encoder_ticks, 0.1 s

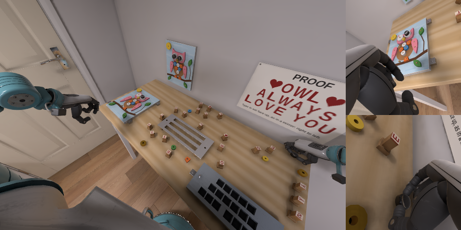R joints 68 58 -74 72 94 -39 -44, 596 -393 3, 14 -14 -98, 72 70 0, 10, tips 17 29 106, 18 65 107, 7 43 65. L joints 90 120 -85 136 72 -52 33, 334 470 166, 0 0 -100, -98 -17 0, 12, tips 17 -28 107, 17 -66 108, 7 -44 74. Torso joints 264. Base. Head 23 46. Camera 160 31 519, 64 27 -72, 39 -92 0
2824,2712,1210,2870,3116,1604,1547,10,17,29,106,18,65,107,7,43,65,3077,3415,1086,3593,2872,1451,2424,12,17,-28,107,17,-66,108,7,-44,74,264,0,0,2048,2308,2570

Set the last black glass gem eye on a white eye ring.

2854,2741,1216,2921,3096,1567,1591,0,17,33,104,18,59,105,7,44,63,3077,3416,1085,3593,2872,1451,2424,11,17,-28,107,17,-66,108,7,-44,73,264,0,0,2048,2307,2570
